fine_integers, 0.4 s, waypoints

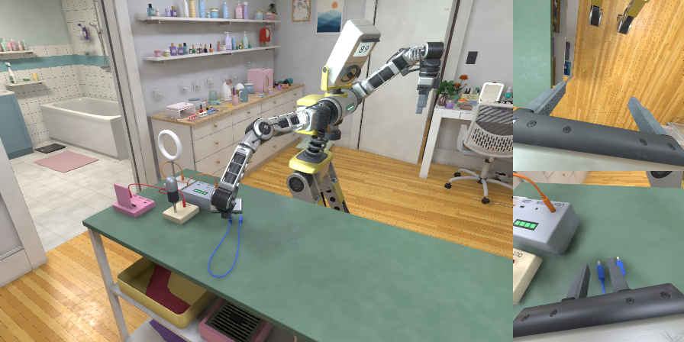R -128 -611 852, -37 63 -68, 86 51 0, 32. L 403 -32 1198, 0 0 -100, 0 100 0, 110. Base. Camera 521 -1390 1485, -51 75 -42, 83 55 -2
-12788,-61131,85166,-11763,-20710,-5096,3210,40250,-3230,119783,-9,31411,0,11000,0,0,0

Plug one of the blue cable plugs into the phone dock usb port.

-13088,-61192,81478,-11822,-20854,-5035,3211,40258,-3234,119765,-11,31414,4,11000,0,0,0
